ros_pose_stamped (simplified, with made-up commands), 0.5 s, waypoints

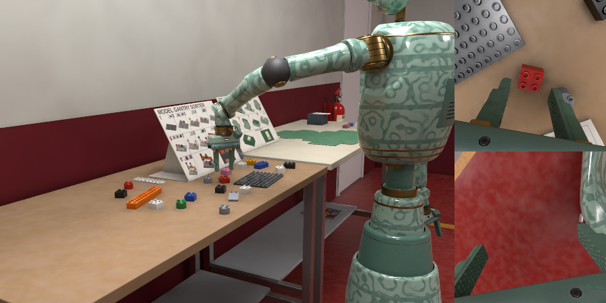R -33 -310 538, -26 -14 -96, 30 93 -21, 110. L 476 455 917, -1 0 -100, 44 90 0, 46. Base. Camera -641 1717 1301, 65 -74 -19, -75 -66 -1
right_pose: {position: {x: -0.0330, y: -0.3099, z: 0.5381}, orientation: {x: -0.164, y: -0.975, z: 0.090, w: 0.118}}
right_gripper: {position: 0.1100}
left_pose: {position: {x: 0.4758, y: 0.4550, z: 0.9173}, orientation: {x: -0.224, y: -0.975, z: 0.000, w: 0.004}}
left_gripper: {position: 0.0460}
base: {forward: 0.0000, left: 0.0000, turn_left: 0.000}

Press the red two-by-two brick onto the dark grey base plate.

right_pose: {position: {x: -0.0329, y: -0.3099, z: 0.5380}, orientation: {x: -0.164, y: -0.975, z: 0.090, w: 0.118}}
left_pose: {position: {x: 0.4757, y: 0.4550, z: 0.8792}, orientation: {x: -0.224, y: -0.975, z: 0.000, w: 0.004}}
base: {forward: 0.0000, left: -0.0002, turn_left: 0.000}
